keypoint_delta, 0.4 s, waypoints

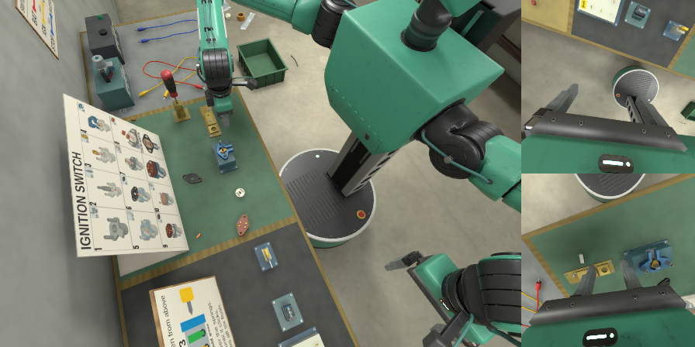R -98 676 532, 0 100 0, 24 0 -97, 48. L 297 509 3, 0 100 0, -49 0 87, 110. Base. Camera 765, 3 90 44, 100 -3 0

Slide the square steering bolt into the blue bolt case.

R500539569510500478490499523 L500501499 B500500500
